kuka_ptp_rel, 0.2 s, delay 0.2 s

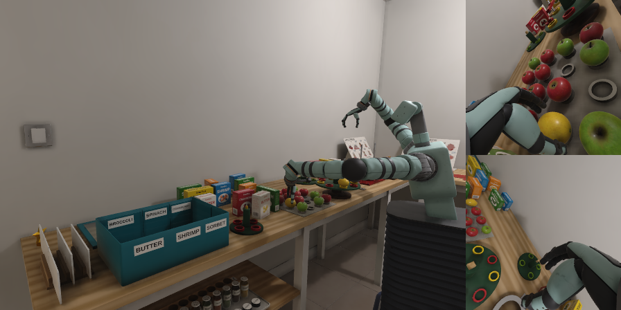R joints 137 80 -68 108 143 -124 103, 453 -197 413, 0 0 -100, 100 0 0, 55, tips 13 5 104, 18 73 105, 3 73 105. L joints 81 75 -70 77 139 -64 -33, 614 311 52, 0 0 -100, -50 87 0, 61, tips 13 -2 105, 18 -76 106, 4 -76 105. Torso joints 154. Base. Camera 103 1594 479, 56 -82 -15, -83 -56 1

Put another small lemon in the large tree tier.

R: GRIP(56.2)
L: PTP_REL {A1 -0.10, A2 -0.12, A3 0.02, A4 -0.18, A5 0.00, A6 0.02, A7 -0.14}
L: GRIP(48.1)
L: SET_thumb({thumb_x 0.1, thumb_y -2.0, thumb_z 0.0})
L: SET_index({index_x 0.0, index_y 2.2, index_z 0.0})
L: SET_middle({middle_x 0.0, middle_y 3.9, middle_z 0.0})
